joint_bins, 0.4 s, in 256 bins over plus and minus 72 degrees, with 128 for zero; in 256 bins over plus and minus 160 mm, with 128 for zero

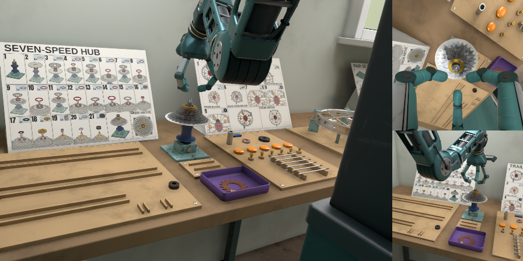R joints 21 27 93 12 -81 163, 555 -158 183, 1 0 -100, -100 3 -1, 38, tips 0 -30 136, 23 13 136, -23 13 136. Torso joints 776. Base. Camera -198 317 367, 79 -53 -32, -53 -84 11

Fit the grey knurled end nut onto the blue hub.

124 109 153 129 122 128 51 128 130 127 126 127 127 131 127 127 128 128 128 128
